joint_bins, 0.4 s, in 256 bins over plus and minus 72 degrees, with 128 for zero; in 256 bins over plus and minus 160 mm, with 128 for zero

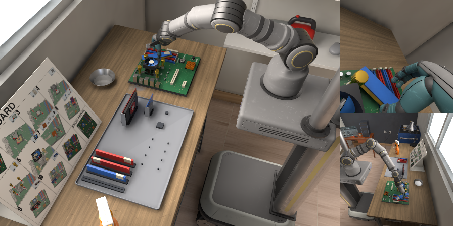R joints -24 58 -40 93 -5 15 67, 573 -135 49, 3 -4 -100, 57 -82 5, 43, tips 13 12 105, 20 67 106, 6 67 105. Torso joints 583. Base. Camera 205 906 926, 18 -63 -76, -95 -31 3

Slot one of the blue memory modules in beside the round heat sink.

128 131 128 127 129 127 129 135 128 128 128 128 128 128 128 128 128 128 128 128 128
